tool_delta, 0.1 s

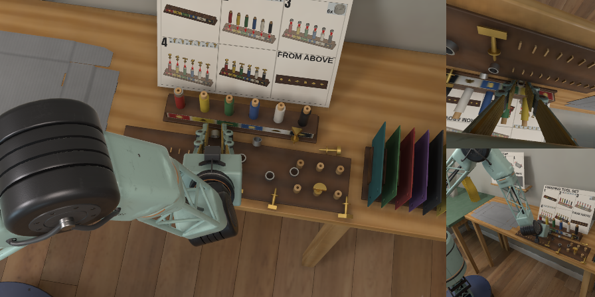R -24 1248 501, 1 65 76, -100 0 2, 29. Base. Camera 1278, 0 94 35, 100 0 0

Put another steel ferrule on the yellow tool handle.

R501500501500500500471
